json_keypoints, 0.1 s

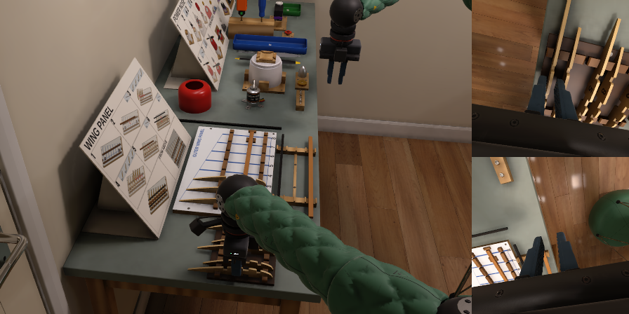R 658 -258 168, 0 1 -100, -98 -21 0, 21. L 745 391 21, 0 -1 -100, 20 -98 0, 14. Camera 535 1076 878, 24 -75 -61, -95 -32 2
{"right": {"points": [658.2, -258.8, 288.0, 678.3, -253.8, 168.1, 638.3, -262.2, 168.0]}, "left": {"points": [744.5, 392.1, 140.5, 747.9, 374.9, 20.6, 741.1, 408.0, 20.5]}}

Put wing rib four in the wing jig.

{"right": {"points": [657.8, -258.9, 288.1, 678.0, -253.9, 168.2, 638.0, -262.3, 168.1]}, "left": {"points": [744.4, 392.2, 134.7, 747.9, 375.2, 14.8, 741.2, 408.3, 14.7]}}
